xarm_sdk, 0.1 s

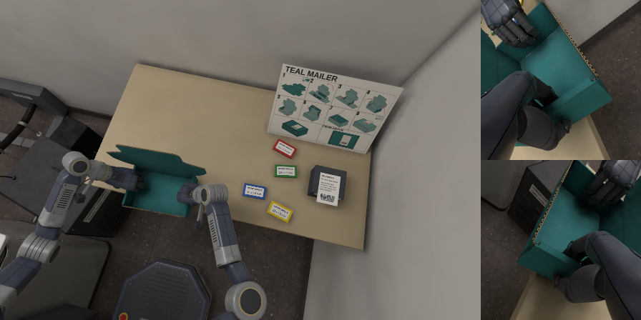R 541 -139 884, 0 -6 -100, 4 100 -6, 4, tips 16 48 121, 21 65 123, 5 68 123, -12 70 121, -27 74 109. L 540 102 884, 1 6 -100, -5 100 5, 5, tips 16 -40 122, 18 -57 124, 4 -61 121, -12 -59 120, -28 -63 109. Base. Camera 421 -348 1883, 31 7 -95, 23 -97 0
right.set_servo_cartesian([541.1, -138.7, 884.4, -176.8, 0.0, 177.9])
right.set_gripper_position(37)
right.move_thumb(16.0, 47.8, 121.5)
right.move_index(21.2, 65.5, 122.8)
right.move_middle(4.5, 68.3, 122.7)
right.move_ring(-12.4, 69.9, 120.9)
right.move_little(-27.2, 73.9, 109.1)
left.set_servo_cartesian([540.2, 102.2, 883.5, 176.9, 0.5, -177.3])
left.set_gripper_position(41)
left.move_thumb(15.9, -39.6, 121.9)
left.move_index(18.4, -57.4, 123.9)
left.move_middle(4.1, -61.0, 121.4)
left.move_ring(-11.8, -58.7, 120.3)
left.move_little(-27.7, -62.9, 109.4)
base.move(0.0, 0.0, 0.0)

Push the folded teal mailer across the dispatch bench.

right.set_servo_cartesian([548.1, -140.0, 880.7, -176.8, 0.0, 177.9])
right.set_gripper_position(3)
right.move_thumb(21.4, 81.3, 97.9)
right.move_index(20.1, 53.6, 119.6)
right.move_middle(4.6, 66.3, 122.0)
right.move_ring(-12.4, 72.1, 121.5)
right.move_little(-27.2, 74.6, 109.1)
left.set_servo_cartesian([549.4, 91.2, 880.9, 177.0, 0.0, -177.8])
left.set_gripper_position(5)
left.move_thumb(19.5, -72.8, 102.7)
left.move_index(20.2, -33.6, 112.4)
left.move_middle(4.1, -60.8, 121.3)
left.move_ring(-11.5, -55.7, 119.3)
left.move_little(-27.8, -62.9, 109.3)
base.move(-0.1, 0.2, 0.1)
